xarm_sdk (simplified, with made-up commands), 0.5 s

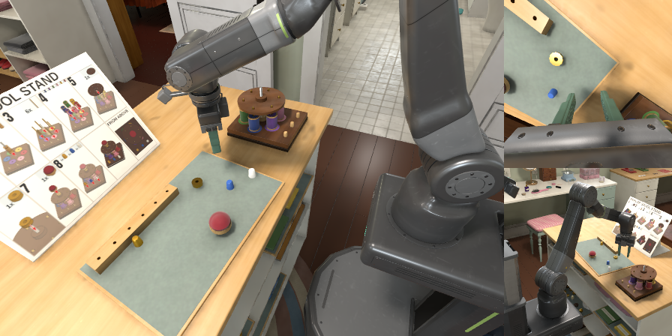R 567 55 90, 0 0 -100, 59 -80 0, 43. Base. Camera 225 498 541, 34 -62 -71, -90 -42 -6
arm.set_servo_cartesian([567.0, 54.7, 90.2, 179.9, 0.3, 36.4])
arm.set_gripper_position(331)
base.move(0.0, 0.0, 0.0)

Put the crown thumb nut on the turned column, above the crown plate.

arm.set_servo_cartesian([581.6, 137.1, 49.4, 180.3, 0.0, 48.2])
base.move(-0.1, 0.0, 0.0)
